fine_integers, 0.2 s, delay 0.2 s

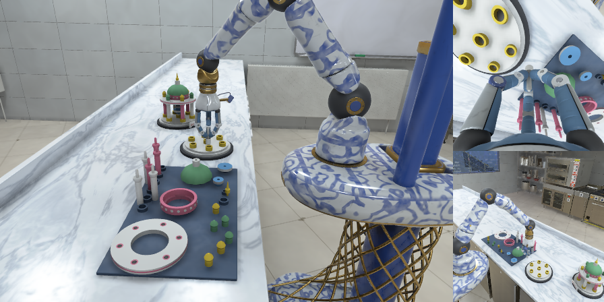R 470 -176 113, 0 1 -100, -4 100 1, 4, tips 0 -9 147, 9 5 146, -9 5 147. Base. Camera 389 849 509, 1 -91 -41, -100 -2 2
46950,-17556,11273,552,-31376,-118,377,0,-861,14683,919,535,14628,-914,497,14679,0,0,0

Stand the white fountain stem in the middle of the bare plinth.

48441,-27124,11251,545,-31414,-27,0,0,-407,14466,385,264,14335,-258,147,14360,-2,-4,0
